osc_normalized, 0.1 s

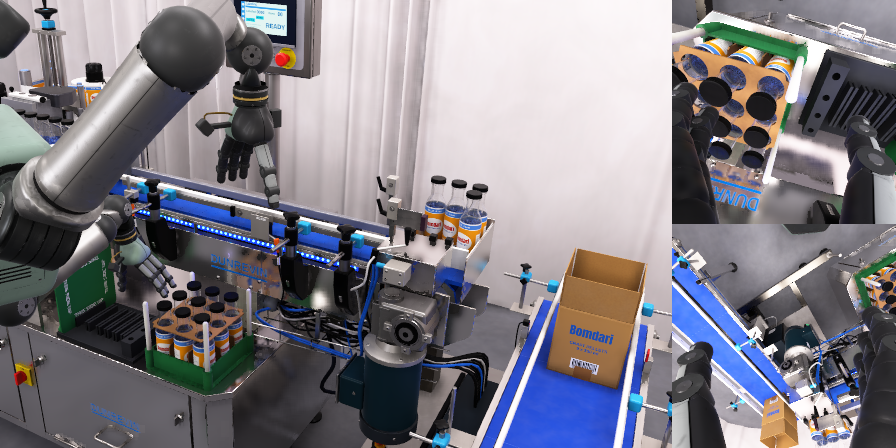R 446 -191 729, 0 1 -100, 0 100 1, 126, tips 0 -75 145, 23 74 147, 0 74 147, -23 74 147. L 423 373 260, 20 -5 -98, -58 80 -16, 118, tips 0 69 148, 23 -79 145, 0 -67 149, -23 -79 145. Base. Camera -91 -1161 1146, 55 73 -40, 81 -59 4

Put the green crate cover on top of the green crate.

[0.000, 0.000, 0.000, 0.000, 0.000, 0.000, -1.00, 0.000, 0.000, 0.000, 0.000, 0.000, 0.000, 0.000, 0.000, 0.000, 0.000, 0.000, 0.000, 0.000, 0.000, 0.000, 0.000, 0.000, 0.000, -1.00, 0.000, 0.000, 0.000, 0.000, 0.000, 0.000, 0.000, 0.000, 0.000, 0.000, 0.000, 0.000, 0.000, 0.000, 0.000]
